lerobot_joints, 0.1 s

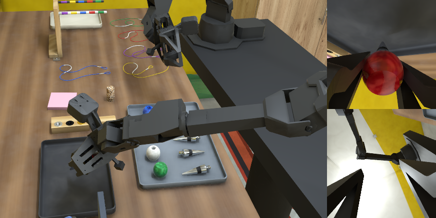R joints 32 21 115 108 71 145, 353 -72 196, -10 99 -3, -24 -5 -97, 44. L joints 25 47 61 30 36 -44, 642 131 78, 43 -53 -73, 77 64 -1, 29. Camera 699 801 694, -27 -77 -58, -95 30 6
{"right_j1.pos": 32.0, "right_j2.pos": 20.9, "right_j3.pos": 115.4, "right_j4.pos": 108.3, "right_j5.pos": 71.1, "right_j6.pos": 144.8, "right_grip.pos": 66, "left_j1.pos": 25.1, "left_j2.pos": 47.2, "left_j3.pos": 60.7, "left_j4.pos": 30.0, "left_j5.pos": 36.0, "left_j6.pos": -44.0, "left_grip.pos": 44}

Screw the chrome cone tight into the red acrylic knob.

{"right_j1.pos": 32.0, "right_j2.pos": 20.9, "right_j3.pos": 115.4, "right_j4.pos": 108.3, "right_j5.pos": 71.1, "right_j6.pos": 144.8, "right_grip.pos": 66, "left_j1.pos": 25.3, "left_j2.pos": 48.3, "left_j3.pos": 59.8, "left_j4.pos": 29.9, "left_j5.pos": 35.7, "left_j6.pos": -43.9, "left_grip.pos": 38}
